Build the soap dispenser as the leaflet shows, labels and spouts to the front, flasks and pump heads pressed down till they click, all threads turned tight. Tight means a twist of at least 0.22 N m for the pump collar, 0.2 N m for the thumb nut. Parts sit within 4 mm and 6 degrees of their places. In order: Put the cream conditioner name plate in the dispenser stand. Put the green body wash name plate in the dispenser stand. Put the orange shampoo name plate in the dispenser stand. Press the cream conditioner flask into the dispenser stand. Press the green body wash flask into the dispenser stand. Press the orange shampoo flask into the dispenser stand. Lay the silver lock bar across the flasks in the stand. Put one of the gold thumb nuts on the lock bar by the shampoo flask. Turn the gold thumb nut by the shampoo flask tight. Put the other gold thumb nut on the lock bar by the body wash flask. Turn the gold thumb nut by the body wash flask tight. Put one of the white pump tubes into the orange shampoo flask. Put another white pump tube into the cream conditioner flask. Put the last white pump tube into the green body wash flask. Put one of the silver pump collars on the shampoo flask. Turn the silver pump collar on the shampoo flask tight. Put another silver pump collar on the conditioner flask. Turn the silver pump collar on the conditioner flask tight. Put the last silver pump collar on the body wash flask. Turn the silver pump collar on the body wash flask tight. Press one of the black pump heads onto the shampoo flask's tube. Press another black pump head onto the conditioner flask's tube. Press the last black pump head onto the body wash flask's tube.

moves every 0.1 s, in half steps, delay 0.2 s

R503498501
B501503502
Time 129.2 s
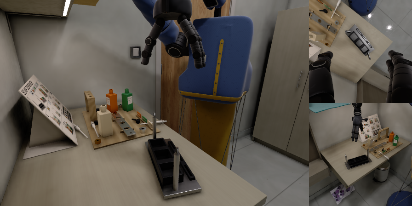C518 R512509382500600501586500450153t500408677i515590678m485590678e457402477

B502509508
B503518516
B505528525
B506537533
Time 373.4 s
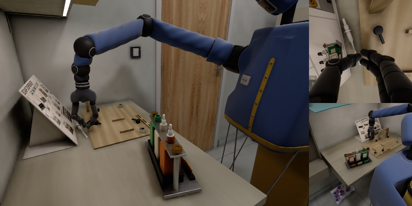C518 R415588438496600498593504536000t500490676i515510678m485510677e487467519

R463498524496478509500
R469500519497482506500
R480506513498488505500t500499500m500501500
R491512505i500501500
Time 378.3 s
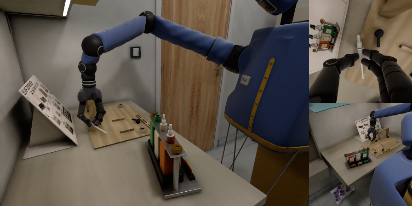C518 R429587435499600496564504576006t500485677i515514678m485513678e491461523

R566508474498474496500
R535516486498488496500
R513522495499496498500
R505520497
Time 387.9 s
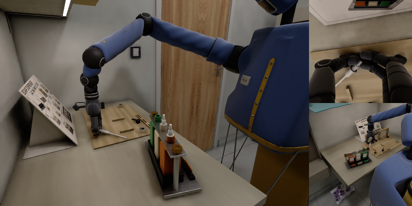C518 R429598433501600502471498596000t500487657i515507658m485508660e487466514

hold
R502496499
R502486499t500504499m500494498
R504472495t500503499
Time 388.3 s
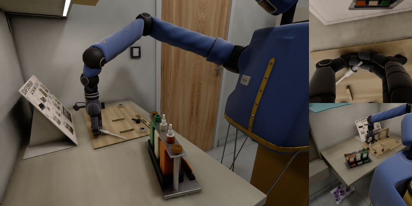C518 R429598433501600502471498596000t500488657i515504658m485508660e487466514

R512454489500498504500i500500501
R523438479501496511500i500501501
R536424465501492515500t500502499
R546416450502488521500e527438490
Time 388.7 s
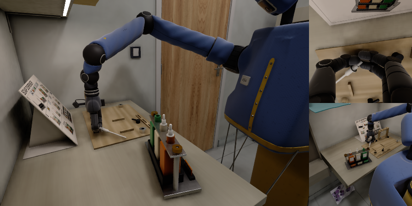C518 R430592432498600502470498596000t500488658i515504658m485508661e489461515

R554412444502486526500e530432484
R557412445502484526500e534434482
R554414448502484526500m500495497e534436479
R554412448504486525500
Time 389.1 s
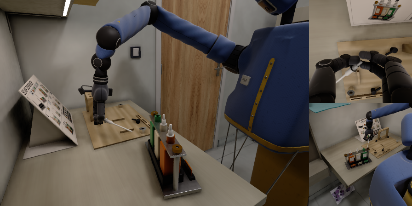C518 R440574422481598502463491592000t500487658i515505659m485508661e496445513

R552412449504488525500
R554412448505486527500
R553410451507486526500
R553408451507488526500e552430449
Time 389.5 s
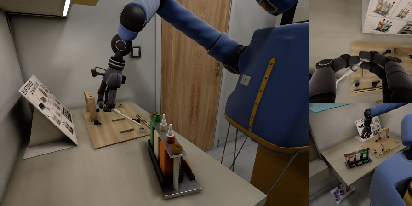C518 R450555411462593502456480588000t500487658i515505659m485508661e505431506

R554412453509488525500e557430445
R558414451509488525500e559434441
R549436460509492520500e558440444
R539460470506494515500e560444447
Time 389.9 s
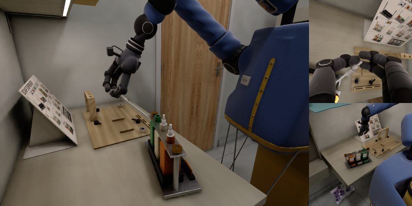C518 R461535400445583502453466581000t500487658i515505659m485508661e518415494

R527486483e541464467
R520500494501498502500
R511506499
hold
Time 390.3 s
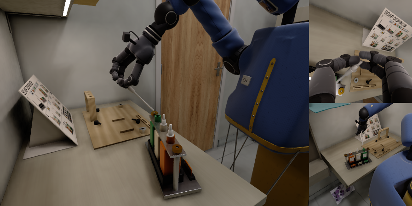C518 R468528395437578503453459578000t500487658i515505659m485508660e527406486

hold
hold
hold
R504500498503498501500
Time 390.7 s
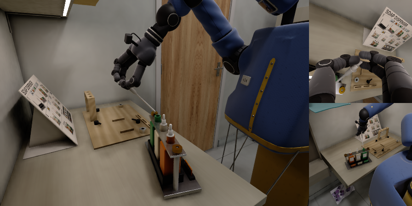C518 R469529395437578502453459578000t500487658i515505659m485508660e527406486

R505502497504496503500
R510506497
R512508498
R515512499
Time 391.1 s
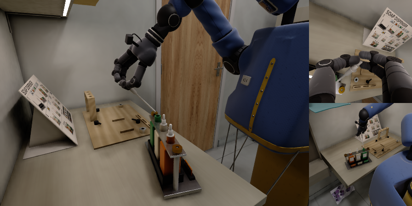C518 R469530395436577503452458577000t500487658i515505659m485508660e527406485

R517514498
R515512499
R515508499
R526496498
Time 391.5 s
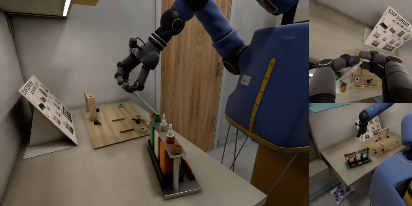C518 R472533395436577502452458577000t500487658i515505659m485508660e526407483

R538484498
R547478500502500499500
R554478499e527478495
R555486498e528480489
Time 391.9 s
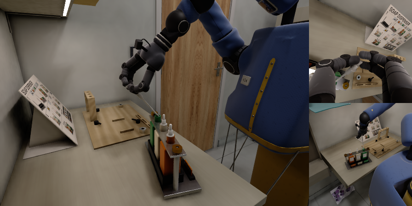C518 R478532395436577502452458577000t500487658i515505659m485508660e529405483

R555496498
R554510499
R549522499m500496498
R545540499t500501500i500501501
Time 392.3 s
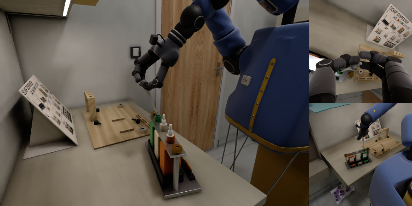C518 R489530395436577503452457576000t500488658i515505659m485507660e535401480

R538552498m500499500
R529560498t500501500e483520452
R521560498
R515554499t500502499i500499500m500499500
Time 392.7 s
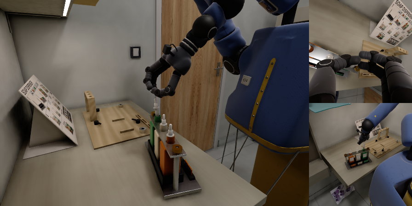C518 R498540395436577503452457576000t500489658i515505659m485504659e533403471

R506546499i500499499
R503538501500500500500t500502499m500499499
R502530499t500502499i500498499m500499499
R504522500t500500501i500499500m500495500
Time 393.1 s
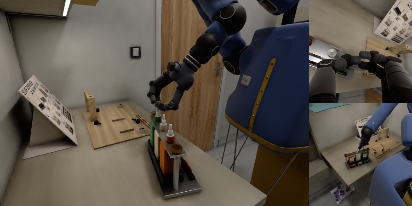C518 R500551395436577503452457576000t500491657i515505659m485506660e529408463

R501518502m500493499
hold
hold
R503506501t500498503i500501500m500495500
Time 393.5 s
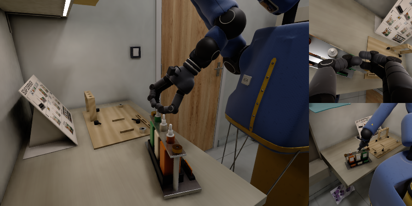C518 R500552395437577503452457576000t500493654i515505659m485509659e528409463

R504498498t500493504i500506501m500501501
R505494497t500488504i500513501m500509501e507494501
R508490498t500487503i500514501m500512501
R512478498t500490501m500511500
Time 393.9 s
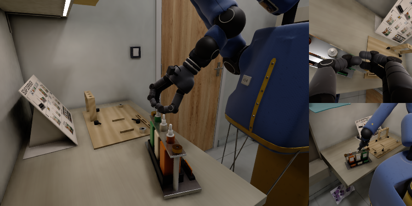C518 R500552395437578503451458576000t500489657i515508659m485509660e529408463

R515468499t500495500m500506500
R520462496t500498500
R528460492
R535460481
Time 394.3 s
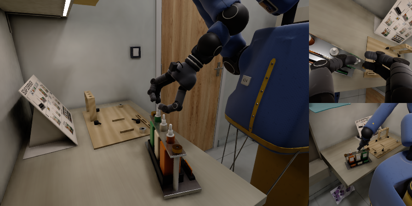C518 R503547395436577503452457576020t500478658i515520660m485520660e533404466

R540466474t500501500
R535476477e526484486
R524484485e518488491
R512492493
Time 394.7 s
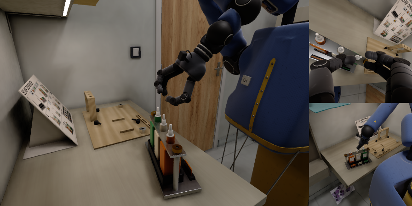C518 R510539391436577503451457576020t500478659i515520660m485521660e540400464

hold
hold
hold
hold
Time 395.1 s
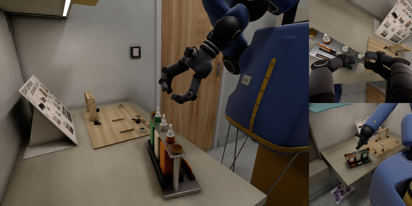C518 R512538390436577503452457576020t500478659i515520660m485521660e541399463

hold
R504498498
hold
R504498498
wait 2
Rt500497503i500503503m500503503
Rt500486512i500517513m500517513
Rt500458521i500543520m500542520
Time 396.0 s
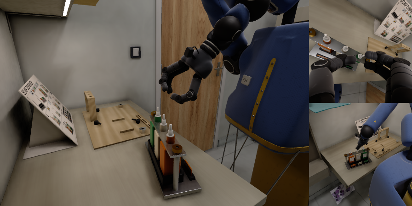C518 R512538389436577503452457576021t500478659i515521661m485521661e541399463

Rt500441516i500557515m500557515
Rt500450507i500551505m500551505
Rt500472498
Rt500486496i500514497m500514497
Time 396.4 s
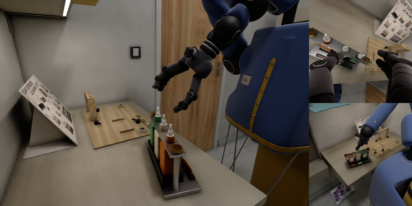C518 R512538389436577503452457576132t500422680i515576681m485577681e541399463

hold
Rt500495498
Rt500498500
R501496502499500498500t500513500i500492500m500492500
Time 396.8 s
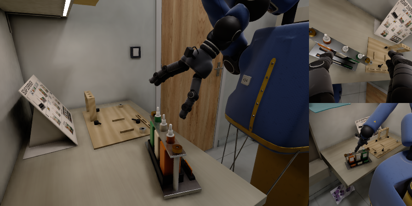C518 R512538389436577503452457576153t500409677i515590678m485590678e541399463

R495490507497502495500t500513500i500488500m500488500
R483484523494506489500i500488500m500488500
R470480541491512482500t500507499i500489499m500489499
R456488558487518475500t500507500i500489500m500489500
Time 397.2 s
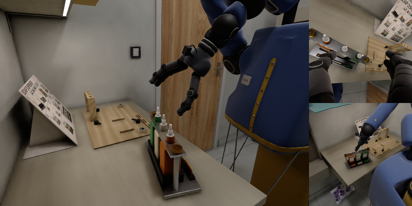C518 R510537392440580503452461578136t500421677i515578678m485579678e538399470

R447502571484524470500t500507500i500488500m500489500e439542648
R446520577483528468500t500506500i500488500m500488500e438556647
R449536575485530467500t500507500i500488500m500488500e436568631
R454550570487530468500t500507500i500488500m500488500e439574610
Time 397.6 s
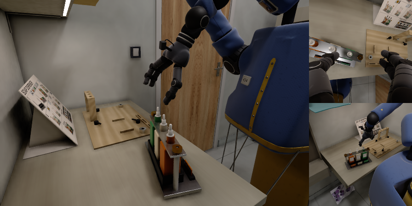C518 R500538407458591501460480589114t500429677i515565678m485565678e526408501

R459562567490530469500t500508500i500488500m500488500e444578595
R462574565494530472500t500509500i500488500m500488500e446582581
R467582561495530473500t500509500i500488500m500488500e448584569
R473590551496528475500t500509500i500488500m500488500e451582556
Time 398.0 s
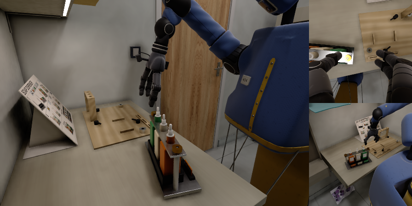C518 R491552422481598501478495598091t500438677i515550678m485551678e514424522

R479598545498524479500t500509500i500488500m500488500e452582542
R485596535499520485500t500510500i500495500m500495500e456576528
R492586520499514489500t500512500i500495500m500495500e462566514
R498568510t500512500m500497500e471550502
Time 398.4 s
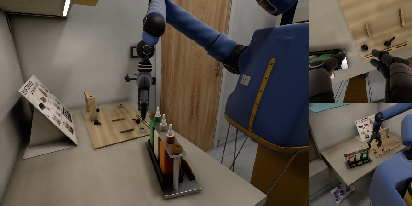C518 R486573433497600500497500600067t500449677i515538678m485538678e504441531

R502548504499502498500t500507500i500499500m500499500e479536500
R503526501t500506499i500493499m500493499
R502510499t500503500i500499500m500499500
R503500496501500502500t500507499i500495499m500495499
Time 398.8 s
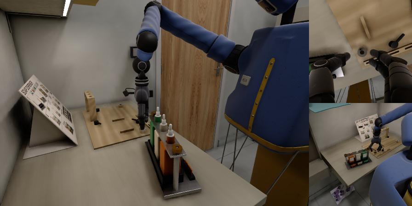C518 R485585434501600500500500600053t500460677i515535678m485535678e499448531

R503496496t500516497i500490498m500490498
Rt500501500i500502500m500502500
hold
hold
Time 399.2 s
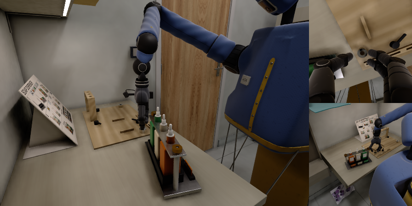C518 R485585434500600500500500600034t500471675i515528677m485528677e499448530

hold
R503508501t500503500i500498500m500498500
R502518504t500512497i500491498m500491498
R501526502t500502500i500498500m500498500
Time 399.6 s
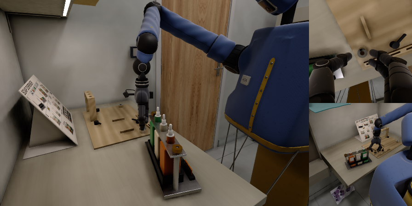C518 R485586434500600500500500600047t500465676i515534678m485534678e499449530

R500528500t500511497i500491498m500491498
R502524499t500496502i500502502m500502502
R504516498i500502501m500502501
hold
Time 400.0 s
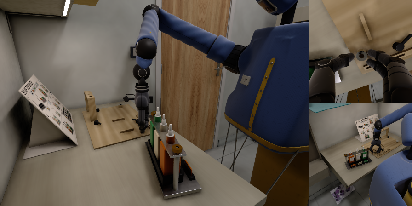C518 R485592435500600500500500600031t500474675i515527677m485527677e496453530

R503500501
hold
hold
Rt500505500i500496500m500496500
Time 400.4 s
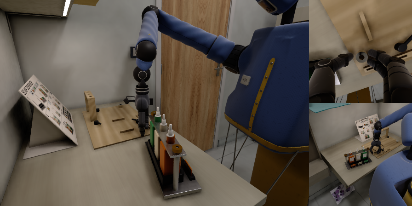C518 R485593435500600500500500600041t500468677i515531678m485531678e496454530

Ri500493500m500490500
Rt500505500i500495500m500494500
Rt500505500i500495500m500495500
Rt500502500i500499500m500499500
Rt500505498i500496499m500496499
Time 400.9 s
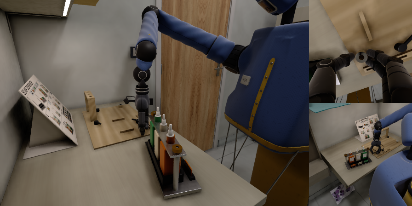C518 R485593435500600500500500600030t500473677i515525678m485524678e496454530

Rt500511496i500491497m500491497
Rt500517493i500486495m500486495
Rt500517494
Ri500487496m500487496
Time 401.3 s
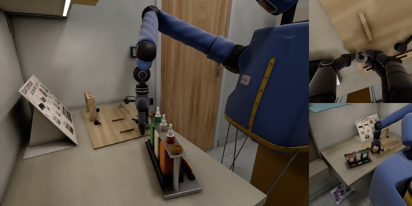C518 R485593435500600500500500600024t500476676i515523677m485522677e496454530

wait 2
R503480496
R503458496500498500500
R502432490500490500500e523460506
R501414481500480500500e530448500
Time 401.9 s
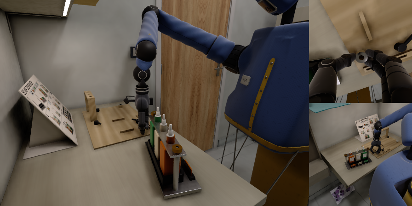C518 R485590435500600500500500600023t500477676i515523677m485522677e497451531

R502400465500468500500e532442487
R504398452500456500500e531442477
R507402442498444501500e529442469
R512412437498436501500e526446464
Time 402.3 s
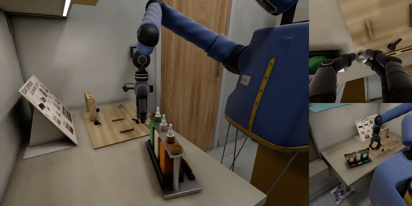C518 R485572429500600499481501598023t500477676i515523677m485522677e505438528

R515422431498432501500e522452456
R519430426497432504500e522458452
R524438422496430505500e521460450
R532444419497428504500
